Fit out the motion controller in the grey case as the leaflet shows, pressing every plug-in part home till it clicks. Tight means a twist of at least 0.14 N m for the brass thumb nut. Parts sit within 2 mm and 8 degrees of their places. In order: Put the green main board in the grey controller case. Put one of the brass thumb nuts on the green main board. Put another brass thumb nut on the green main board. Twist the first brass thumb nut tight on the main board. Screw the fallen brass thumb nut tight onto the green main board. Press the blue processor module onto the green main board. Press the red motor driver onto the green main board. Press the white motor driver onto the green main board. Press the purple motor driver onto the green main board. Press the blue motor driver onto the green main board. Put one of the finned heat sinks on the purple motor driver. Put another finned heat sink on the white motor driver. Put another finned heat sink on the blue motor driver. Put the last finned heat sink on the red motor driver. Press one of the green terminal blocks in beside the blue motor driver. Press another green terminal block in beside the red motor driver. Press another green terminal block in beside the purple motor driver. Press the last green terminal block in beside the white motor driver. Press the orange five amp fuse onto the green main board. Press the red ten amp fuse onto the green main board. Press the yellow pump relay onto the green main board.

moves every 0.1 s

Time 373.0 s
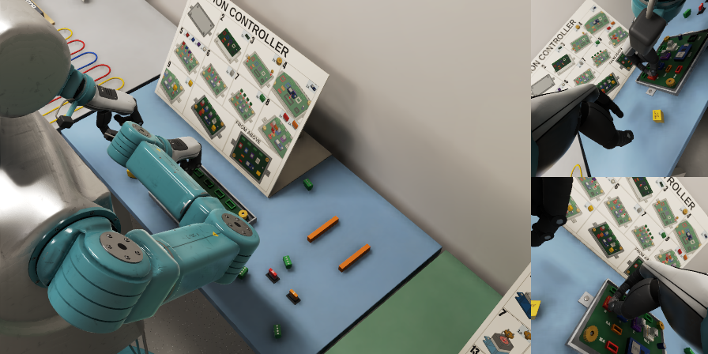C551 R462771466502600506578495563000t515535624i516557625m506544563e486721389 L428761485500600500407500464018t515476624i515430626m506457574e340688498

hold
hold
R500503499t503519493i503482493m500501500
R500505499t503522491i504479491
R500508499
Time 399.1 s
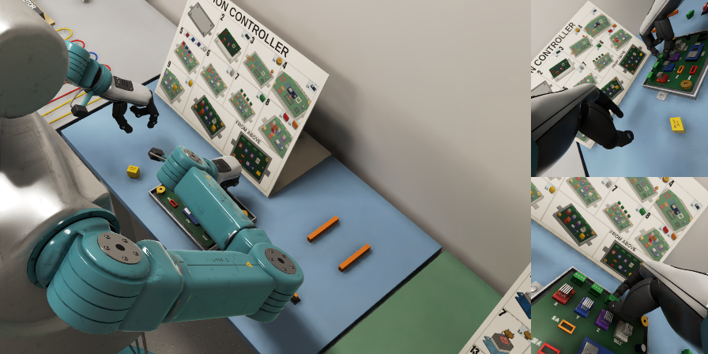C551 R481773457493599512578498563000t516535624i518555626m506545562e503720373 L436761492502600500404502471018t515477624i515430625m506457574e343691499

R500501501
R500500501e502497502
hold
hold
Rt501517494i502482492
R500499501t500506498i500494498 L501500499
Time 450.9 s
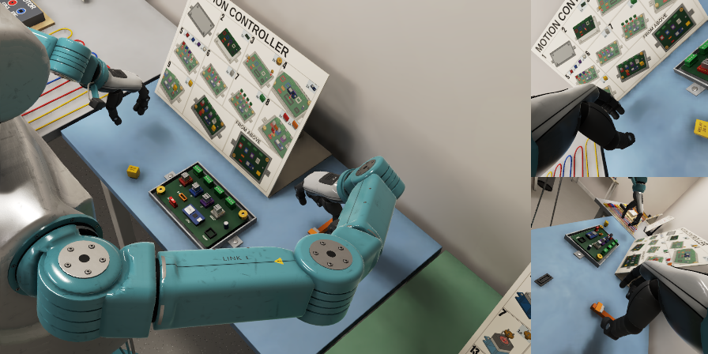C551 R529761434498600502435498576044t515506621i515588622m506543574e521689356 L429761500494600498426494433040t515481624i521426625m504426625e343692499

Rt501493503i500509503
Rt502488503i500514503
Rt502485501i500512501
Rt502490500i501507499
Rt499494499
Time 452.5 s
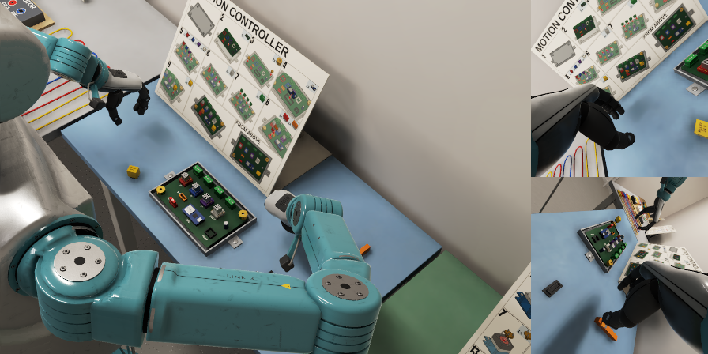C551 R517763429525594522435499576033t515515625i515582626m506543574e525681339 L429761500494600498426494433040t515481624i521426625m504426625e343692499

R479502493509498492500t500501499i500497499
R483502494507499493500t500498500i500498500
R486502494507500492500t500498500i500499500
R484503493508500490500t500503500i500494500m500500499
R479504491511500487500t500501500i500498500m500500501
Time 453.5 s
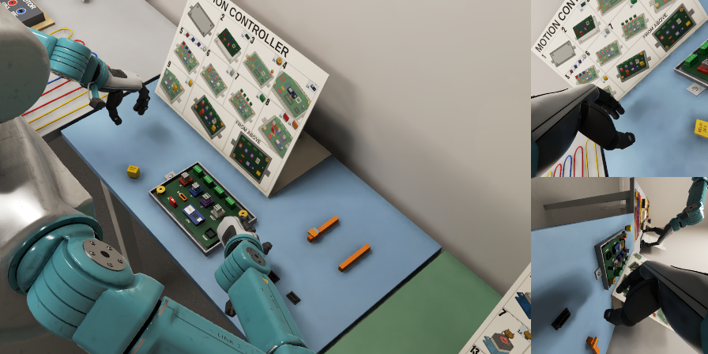C551 R500765422551571547434498575023t515520624i515573625m506543575e512705318 L429761500494600498426494433040t515481624i521426625m504426625e343692499

R500500500
hold
hold
B508497500
B521491500
B535485500
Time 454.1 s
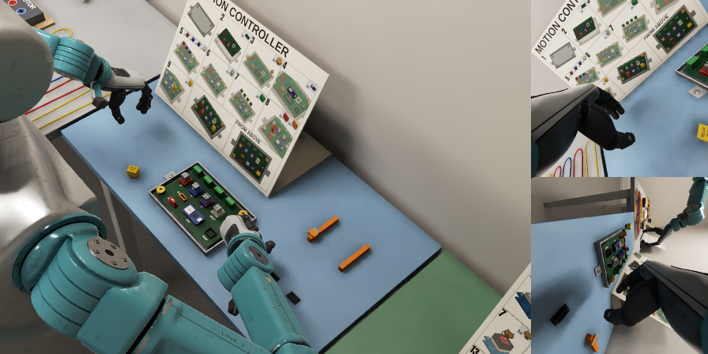C551 R501764423552571548433499575023t515520624i515574625m506543575e516705319 L430761501494600498426494433040t515481624i521426625m504426625e347692500

B543482501
B544482501
B537485500
B524490500
hold
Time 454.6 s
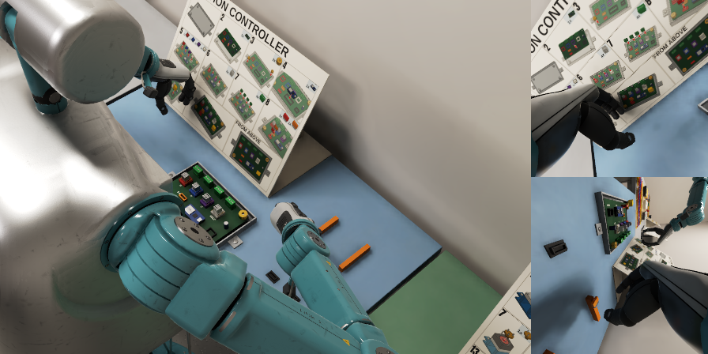C551 R525765431551572547433498575023t515520624i515574625m506543575e537705326 L454761509493600497426493433040t515481624i521426625m504426625e368692507

hold
hold
hold
hold
hold
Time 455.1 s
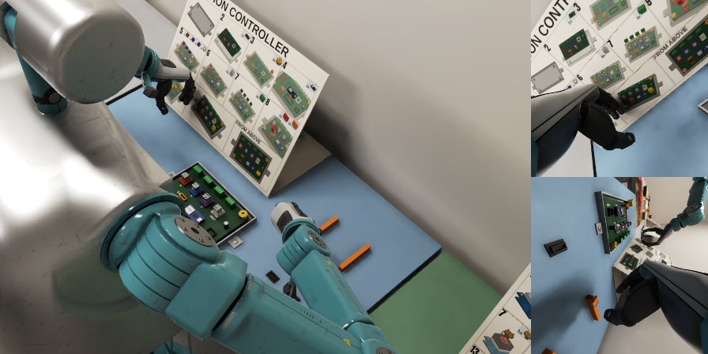C551 R524765431552571548433498575023t515520624i515574625m506543575e537705326 L453761508494600498426494433040t515481624i521426625m504426625e368692507

hold
R502504501500499500500t500504500i500496500
R505510501500497500500t500505500i500495500
R506514501499496499500t500501500i500499500
R505517502499496499500t500504499i500495499m500500499
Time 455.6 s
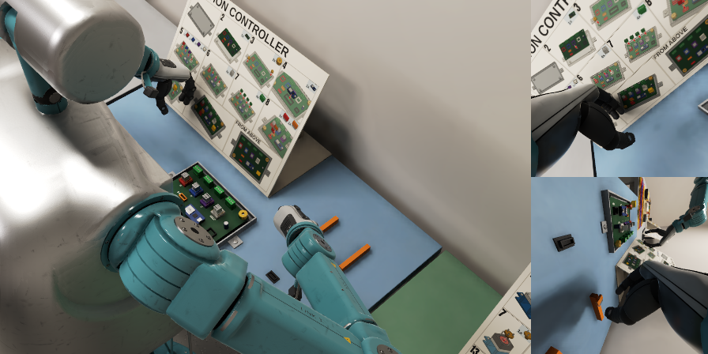C551 R526767431550571549431499573018t516524624i515570625m506543575e537705327 L453761508494600498426494433040t515481624i521426625m504426625e368692507

R505517502499497500500t500501500i500498500m500501500
R505517501499497500500t500503500i500497500m500500499
R504513501t500506499i501494499m500500497
R501509500t499500500i499500500m500500501
R500505500i499502500m500500501
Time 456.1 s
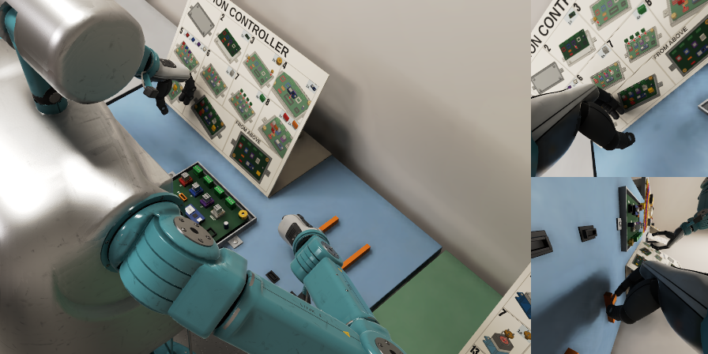C551 R528775432549572550428500569011t515529624i516565625m506543572e537707330 L453761508494600498426494433040t515481624i521426625m504426625e368692507

hold
R500500500
Rt500499500
hold
Rt500505500i500496500
Rt500504500
Rt500504500i500496500
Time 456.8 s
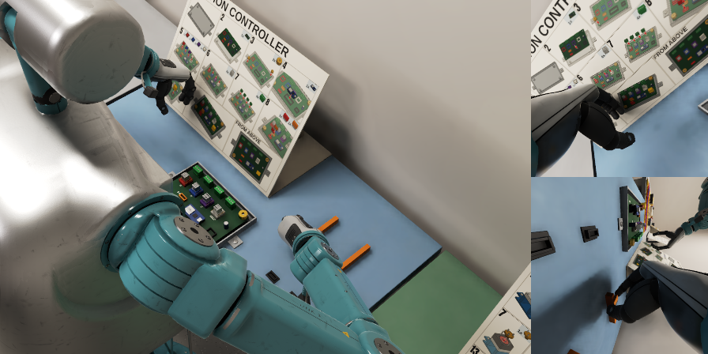C551 R528776432549572550428500569010t515529624i515565625m506543574e537707330 L453761508494600498426494433040t515481624i521426625m504426625e368692507

Rt500504500i500496500
Ri500496500
Rt500503500i500496500
Rt500501499i500498499
Rt501505498i501494498m500500498
Rt501510497i501491497m500500497
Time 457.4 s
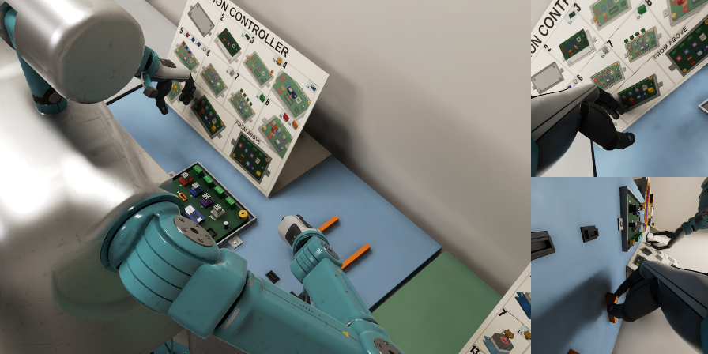C551 R528776432549572550428500569007t515531624i515562625m506543574e537707330 L453761508494600498426494433040t515481624i521426625m504426625e368692507

Rm500500497
Rm500500497
Rm500500497
Rm500500497
Rm500500497
hold
Rm500500497
hold
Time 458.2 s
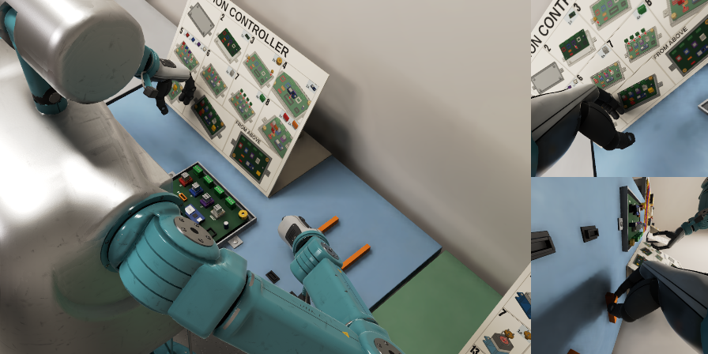C551 R528776432549572550428500569006t515532624i515561625m507544566e537707330 L453761508494600498426494433040t515481624i521426625m504426625e368692507

Rm500500497
R500496500
R500490500
R500484501499501502500m500501499
R500480503496502504500
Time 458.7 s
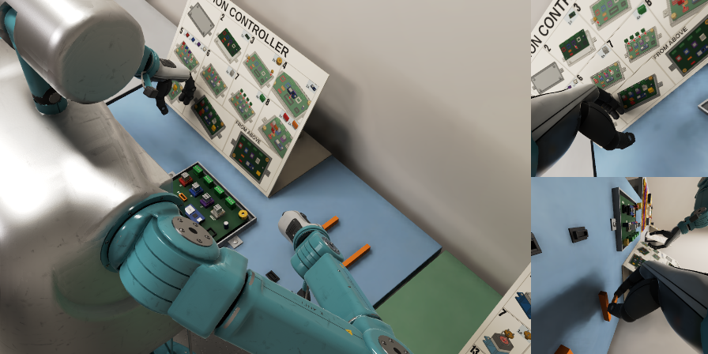C551 R528772432548572550428500570006t515532624i515561625m507544563e539705330 L453761508494600498426494433040t515481624i521426625m504426625e368692507

R500481506491504509500
R500488507487507514500
R499494509484509518500
R500498510483510520500
R500499511483510522500
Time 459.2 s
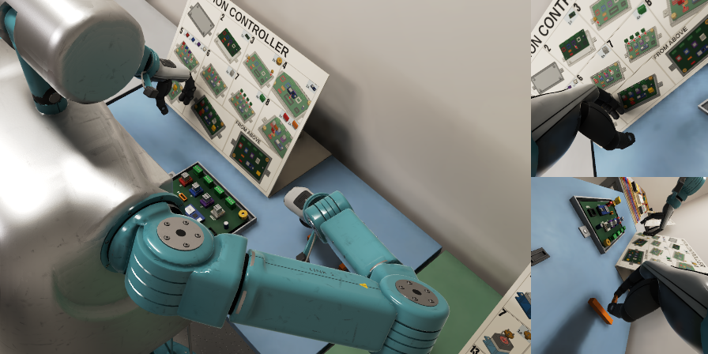C551 R527767435532591526438500578006t515532624i515561625m507545563e547692343 L453761508494600498426494433040t515481624i521426625m504426625e368692507

R500499510484510523500
R501498510485510523500
R501499510485511524500
R500500510486511525500
R499500509488511525500
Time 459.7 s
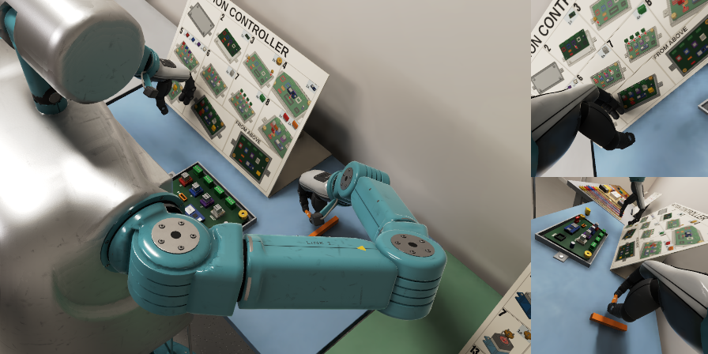C551 R526767439488599495456499590006t515532624i515561625m507545563e548687357 L453761508494600498426494433040t515481624i521426625m504426625e368692507

R500500509489510526500
R501501509490510526500
R500504509491510526500
R500507508492511525500
R501512506493510523500
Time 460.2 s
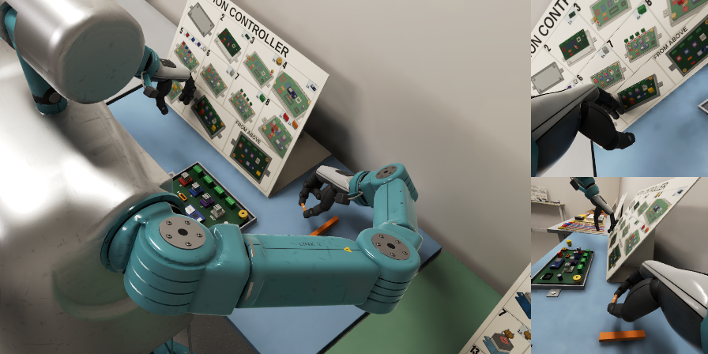C551 R524768444443581486474498596006t515532624i515561625m507545563e542699366 L453761508494600498426494433040t515481624i521426625m504426625e368692507

R501517505495507518500
R501519503497505512500
R500516502499503506500
R500511500
hold
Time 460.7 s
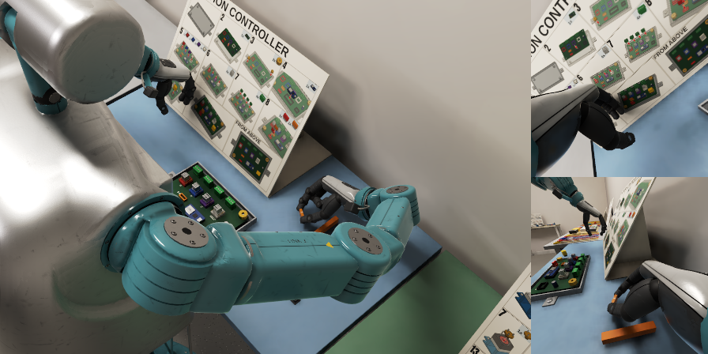C551 R524775445430571487480498598006t515532624i515561625m507545563e534708374 L453761508494600498426494433040t515481624i521426625m504426625e368692507

R501502500
hold
hold
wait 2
R500501500
R500502500
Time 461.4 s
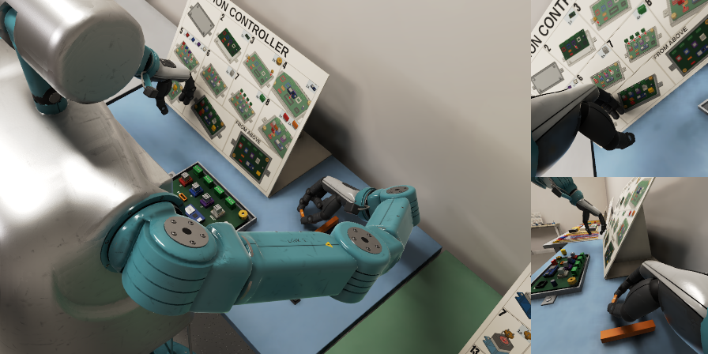C551 R524776445431571487480498598006t515532624i515561625m507545563e534709375 L453761508494600498426494433040t515481624i521426625m504426625e368692507

R500503500
R500503500
R500503500
R500503500
R500503500
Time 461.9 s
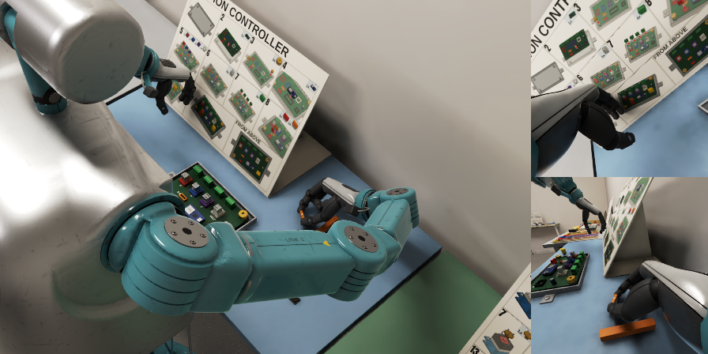C551 R524777445431571487480498598006t516532624i515561625m507545563e533709376 L453761508494600498426494433040t515481624i521426625m504426625e368692507

R500500500
hold
hold
hold
hold
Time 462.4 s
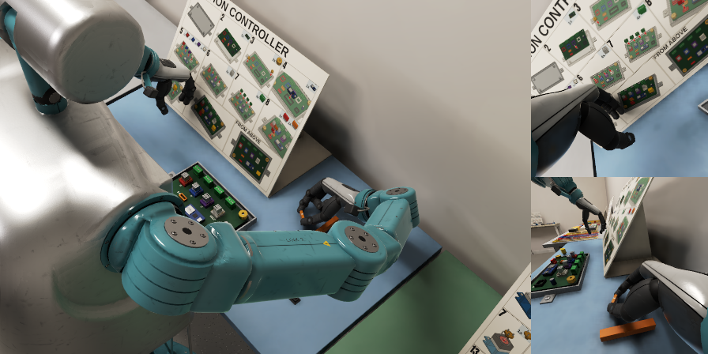C551 R524777445431571487480498598006t516532624i515561625m507545563e533709376 L453761508494600498426494433040t515481624i521426625m504426625e368692507

hold
Rt500507498i501493498
R499500500t500503499i500497499
Rt500499500i500501500
Rt500499500i500501500
Rt500498500i500502500
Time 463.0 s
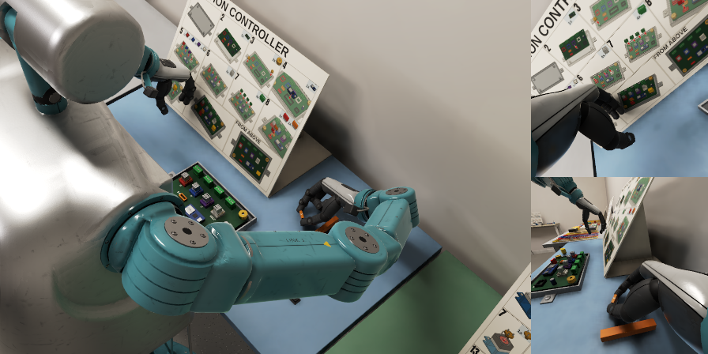C551 R524777445431571487480498598008t516531624i515563625m507545563e533709376 L453761508494600498426494433040t515481624i521426625m504426625e368692507

Rt500498500i500502500
Rt500496500i500504500
R500500500m500499503
Rt500497500i500503500m500499507
Rm500498507
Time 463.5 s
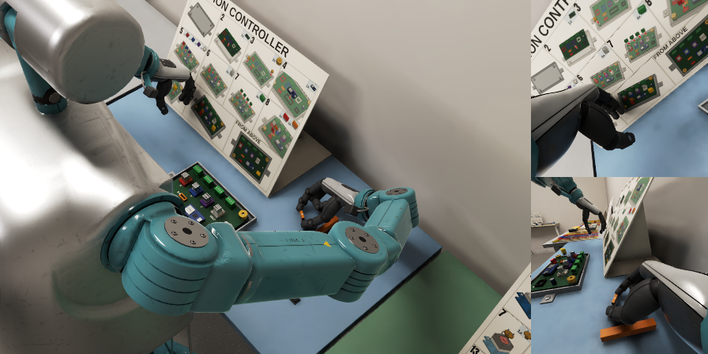C551 R524777445431571487480498598014t515526624i515568625m507543568e533709376 L453761508494600498426494433040t515481624i521426625m504426625e368692507

Rt500498500i500501500m499500506
Rm499500502
Rm500500502
Rm500500502
Rm500500502
Rm500501502
hold
Re497505500
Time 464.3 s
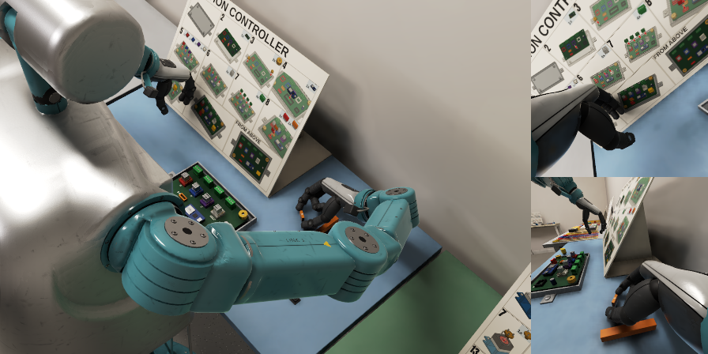C551 R524777445431571487480498598016t515525624i515569625m506543573e533709376 L453761508494600498426494433040t515481624i521426625m504426625e368692507

Re494509499
Re494510498
Re494509498
Re494509499
Re493509500
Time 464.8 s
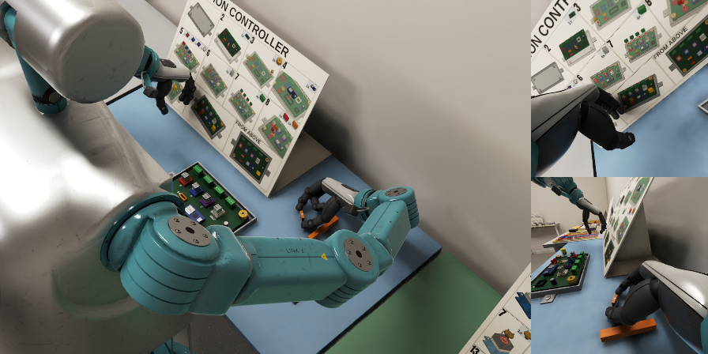C551 R524777445431571487480498598016t515525624i515569625m506544574e530714375 L453761508494600498426494433040t515481624i521426625m504426625e368692507

R500499500t500496500i500505500e494509499
R500493500e499506494
R500487500
R501483500500502499500
R500485499500507497500
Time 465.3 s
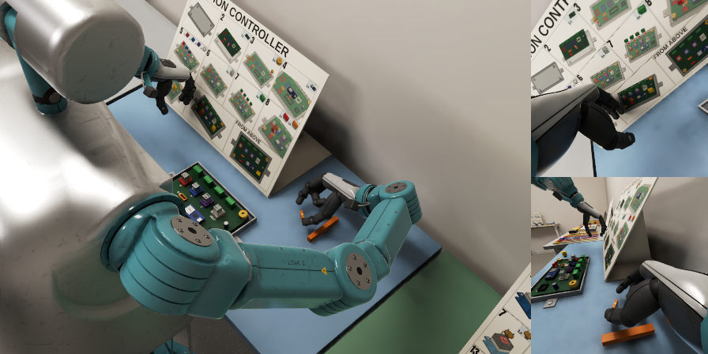C551 R524772445431572488481498598023t515521624i515573625m506544574e530716370 L453761508494600498426494433040t515481624i521426625m504426625e368692507

R499491498501515493500
R498496497501522490500
R497498497501525489500
R497498498500524488500
R497498499500524488500
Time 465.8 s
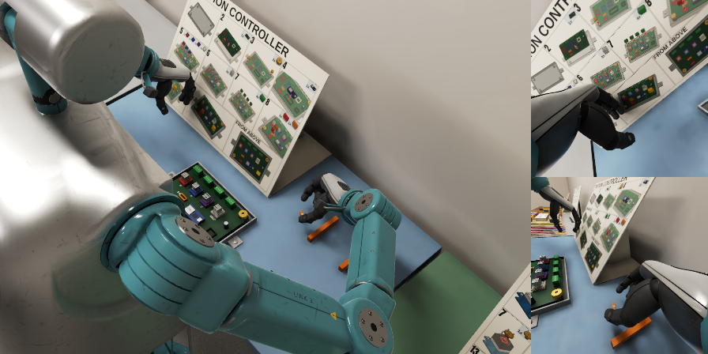C551 R524771444445583510516499599023t515521624i515574625m506544574e533717347 L453761508494600498426494433040t515481624i521426625m504426625e368692507

R496498499499523489500
R495498499498522490500
R496499500497523490500
R498499501496523490500
R498499501494526489500e477525507
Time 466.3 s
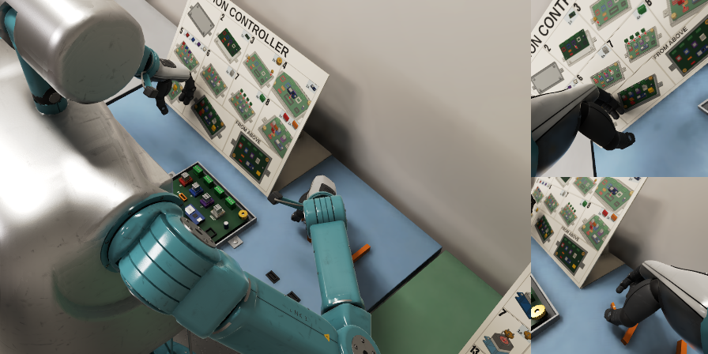C551 R523770445469592524554496584023t515521624i515574625m506544574e528721340 L453761508494600498426494433040t515481624i521426625m504426625e368692507

R498500502489534486500
R498500503486542484500
R498499504484543486500
R497499503484537489500e468514558
R497499502487526493500
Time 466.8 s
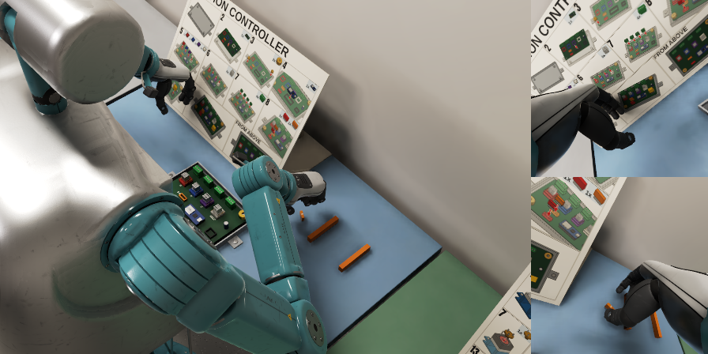C551 R523770445504599510593493535023t515521624i515574625m506544574e512734360 L453761508494600498426494433040t515481624i521426625m504426625e368692507

R498500501491516496500
R499501500495508498500
hold
hold
hold
Rt500498501i500502501m500500502
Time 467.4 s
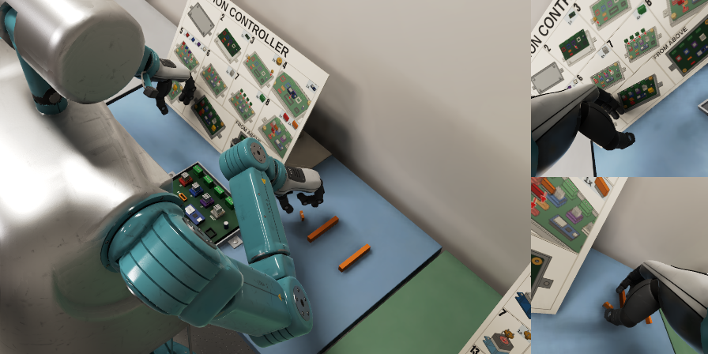C551 R523770445509600501597491521023t515521624i515574625m506544574e508735368 L453761508494600498426494433040t515481624i521426625m504426625e368692507

Rt500490502i501512502m499502516
Rt500478501i503519501m498516537
Rt500473499i502526498m497549546
Rt500477497i504518498m499557532
Ri504512498m500539512
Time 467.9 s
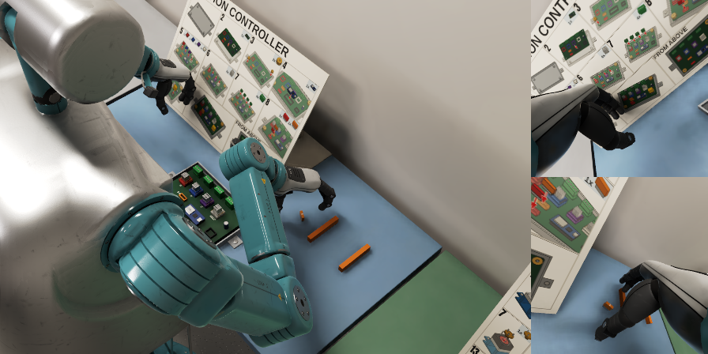C551 R522770445509600501597491522086t515493624i518601625m504585625e508735368 L453761508494600498426494433040t515481624i521426625m504426625e368692507

Rm501520501
Rm500509500
hold
Rt500510502i500494501m500492500
Rt500516502i500489501m500488500
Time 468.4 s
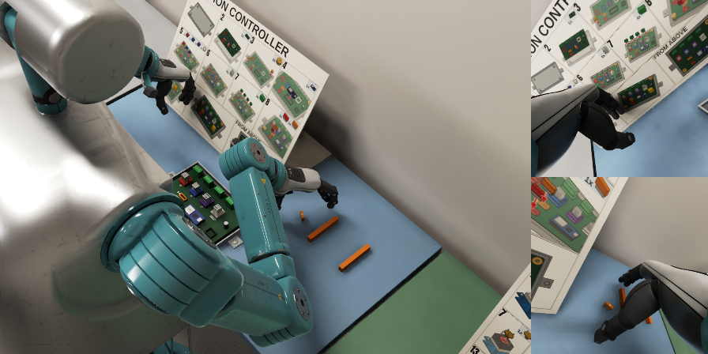C551 R522770445509600501597491522092t515493624i521599626m504601626e508735368 L453761508494600498426494433040t515481624i521426625m504426625e368692507

Rt500515501i500490500m500489500
Rt500511500i500494499m500489500
Rt500509500i500493499m500489500
Rt500512500i500490500m500489500
Rt500511500i500490500m500488500
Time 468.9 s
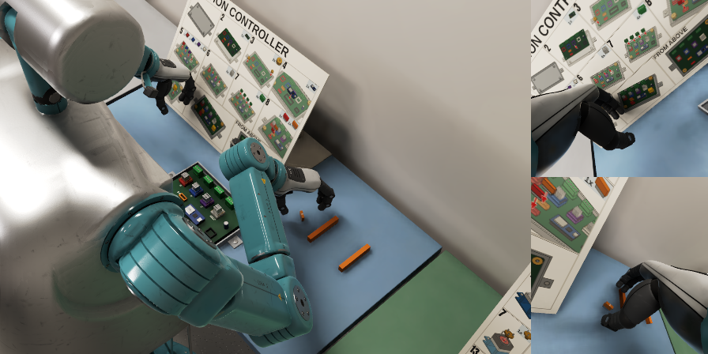C551 R522770445509600501597491522060t515511625i521586626m504585626e508735368 L453761508494600498426494433040t515481624i521426625m504426625e368692507

Rt500509500i500489500m500488500
Rt500509500i500489500m500487500
Rt500509500i500488500m500494500
Rt500503500i500494500m500494500
Rt500504499i500495499
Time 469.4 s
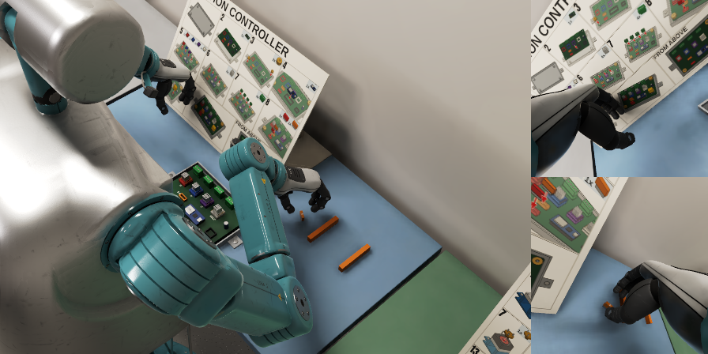C551 R522770445509600501597491522030t515524625i521569626m504569626e508735368 L453761508494600498426494433040t515481624i521426625m504426625e368692507

Rt500503499i500496499m500497499
Rt500502500i500498500
Rt500501500i500499500m500499499
Rt500505499i500497499m500498499
Rt500501500i500499500m500500501
Ri500501500
Ri500502501
Rt500502500i500498500m500497499
R500504500500501500500t500505500i500496500m500494499
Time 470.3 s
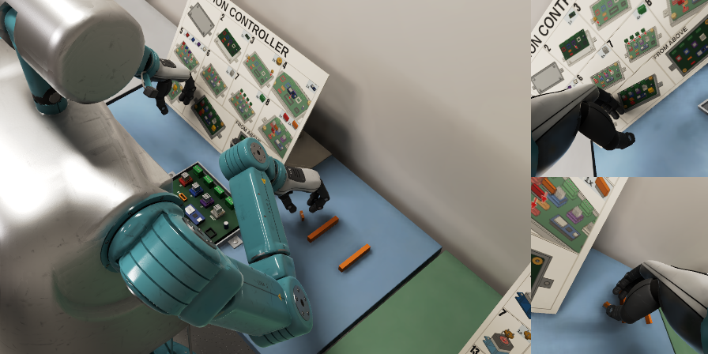C551 R523770445509600501597491521021t515529624i521565625m504565625e508735368 L453761508494600498426494433040t515481624i521426625m504426625e368692507

R501508499501503500500i500495500
R501510499501504500500t500504500i500496500m500496500
R500511500t500504500i500495500m500496500
R500510500500502500500t500504500i500495500m500496500
R500508500t500504500i500495500m500496500
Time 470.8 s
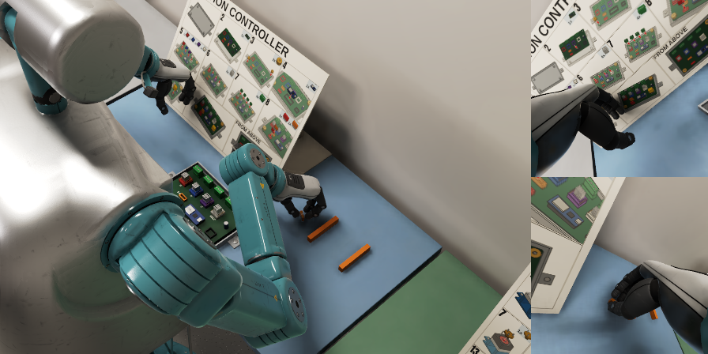C551 R523775445509600502598491517008t515535624i521558625m504558625e506736368 L453761508494600498426494433040t515481624i521426625m504426625e368692507

Rt500504500i500495500m500496500
Rt500504500i500495500m500496500
Rt500499500i500497500m500495500
Rt500504499i500497499m500500499
Rt501510497i499495498m500500499
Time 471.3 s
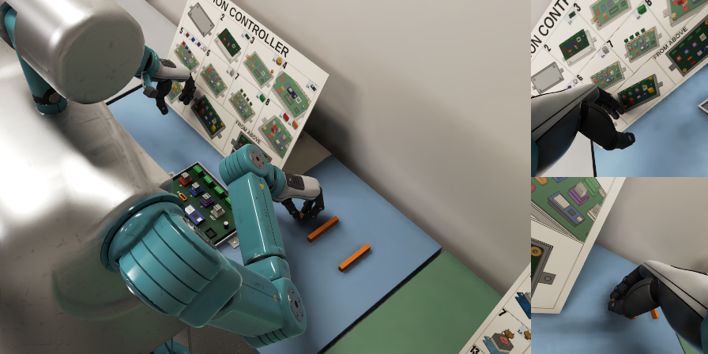C551 R523775445509600502598491516003t515536625i521554626m504554625e505736368 L453761508494600498426494433040t515481624i521426625m504426625e368692507

R500499499t501515495i499493497m500499499
R499493500m500497498
R497484501500499500500i500491497m500495498
R487477506500495500500e503496507
R474476512500491500500i499491496e500496512
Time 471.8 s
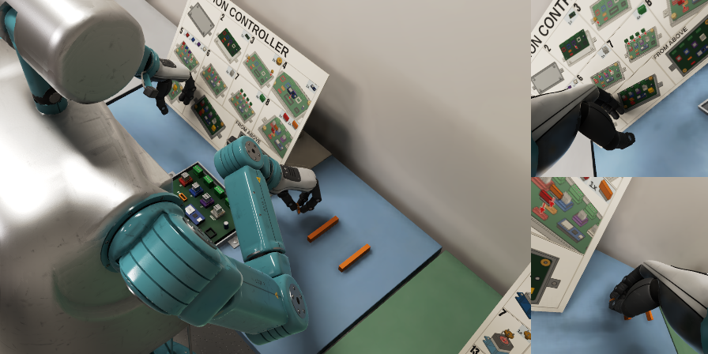C551 R519769447509600502597491521001t515538624i522554626m504555625e506735369 L453761508494600498426494433040t515481624i521426625m504426625e368692507

R458481520500487500500e492498518
R445489526500483500500e484500522
R438493529500480500500e479499524
R437494530500479500500e484494527
R439494529500480501500e495485533
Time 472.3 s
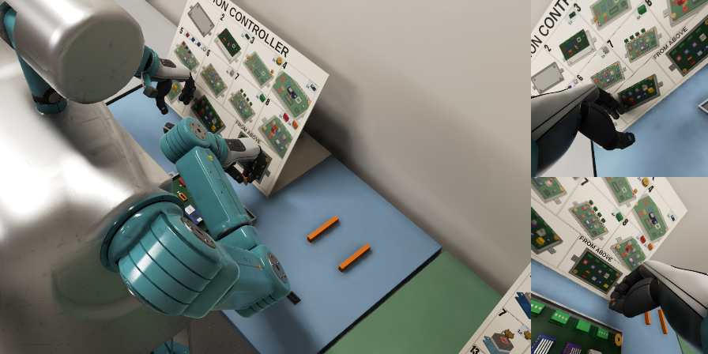C551 R489763461508600505585491551001t515538624i521554625m504555625e499734381 L453761508494600498426494433040t515481624i521426625m504426625e368692507

R445495525500483501500e503478536
R460496518500487501500e505479529
R475498511500492501500e503485519
R488499505500496501500e502492509
hold
